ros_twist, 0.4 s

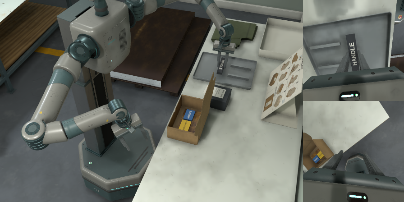R 456 -334 981, 17 20 -97, -55 -79 -26, 84. L 504 537 846, 0 0 -100, -97 -22 0, 31. Base. Camera 1109 -1142 2290, -40 58 -71, 84 53 -4

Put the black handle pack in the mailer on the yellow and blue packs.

right_twist: {linear: {x: 0.000, y: -0.001, z: 0.000}, angular: {x: 0.00, y: 0.00, z: 0.00}}
right_gripper: {position: 0.084}
left_twist: {linear: {x: 0.005, y: -0.232, z: 0.137}, angular: {x: 0.00, y: 0.00, z: 0.00}}
left_gripper: {position: 0.027}
cmd_vel: {linear: {x: 0.000, y: 0.000}, angular: {z: 0.000}}
